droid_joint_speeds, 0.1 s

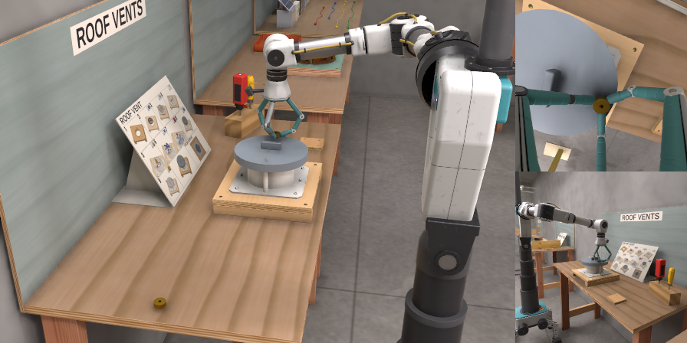R joints 62 82 -72 92 86 -80 107, 462 -624 131, 0 1 -100, -13 -99 -1, 21, tips 0 -17 165, 15 8 166, -14 9 166. Torso joints 474. Base. Camera 134 1033 850, 20 -88 -43, -97 -23 0

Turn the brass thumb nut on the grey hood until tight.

[-0.08, 0.00, 0.09, 0.00, 0.00, 0.00, 2.01, 0.96, 0.000, 0.000, 0.000, 0.000, 0.000, 0.000, 0.000, 0.000, 0.000, 0.000, 0.000, 0.000, 0.00]
